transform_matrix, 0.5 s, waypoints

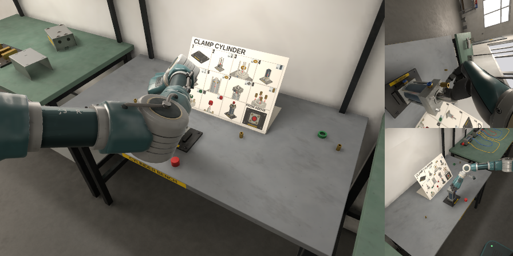R 661 -66 198, 50 16 -85, -30 95 0, 3, tips 15 34 125, 16 60 126, 6 44 74, -10 41 66, -22 39 60. Base. Camera 56 -583 771, 61 42 -67, 52 -85 -6
matrix: -0.812 -0.305 0.498 0.661 -0.261 0.952 0.158 -0.066 -0.522 -0.001 -0.853 0.198; gripper: 0.003; thumb: 0.015 0.034 0.125; index: 0.016 0.060 0.126; middle: 0.006 0.044 0.074; ring: -0.010 0.041 0.066; little: -0.022 0.039 0.060
base: 0.000 0.000 0.000

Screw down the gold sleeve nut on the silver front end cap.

matrix: -0.853 0.076 0.517 0.662 0.061 0.997 -0.047 -0.066 -0.519 -0.009 -0.855 0.197; gripper: 0.000; thumb: 0.016 0.046 0.120; index: 0.018 0.048 0.121; middle: 0.006 0.044 0.071; ring: -0.010 0.041 0.063; little: -0.021 0.039 0.057
